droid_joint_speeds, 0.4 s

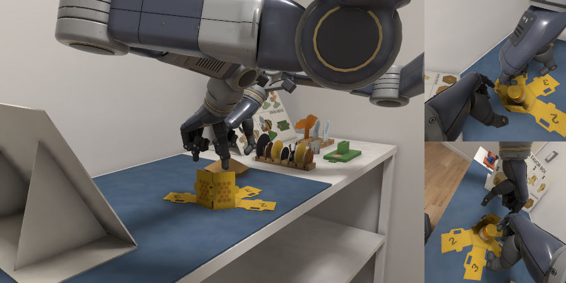R joints 23 74 -77 75 93 -69 -40, 516 10 111, 0 -1 -100, 8 100 -1, 33, tips 15 13 112, 15 80 112, 6 44 74, -10 40 66, -21 39 59. L joints 38 96 -102 111 53 -68 94, 495 102 121, 2 -11 -99, -99 -13 0, 53, tips 16 0 125, 15 -93 126, 7 -44 74, -10 -40 66, -21 -39 59. Torso joints 579. Base. Camera -196 596 340, 79 -58 -21, -59 -81 0

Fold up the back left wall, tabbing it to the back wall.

[0.28, -0.04, -0.33, 0.77, -1.04, 0.36, 1.96, 0.64, 0.000, 0.000, 0.000, 0.000, 0.000, 0.000, 0.000, 0.000, 0.000, 0.000, 0.000, 0.000, 0.000, 0.000, 0.000, 0.26, 0.10, -0.04, -0.23, 0.67, 0.90, -1.70, 0.45, 0.000, 0.001, 0.002, 0.000, 0.000, 0.000, 0.000, 0.000, 0.000, 0.000, 0.000, 0.000, 0.000, 0.000, 0.000, -0.003, 0.000, 0.000, 0.000]
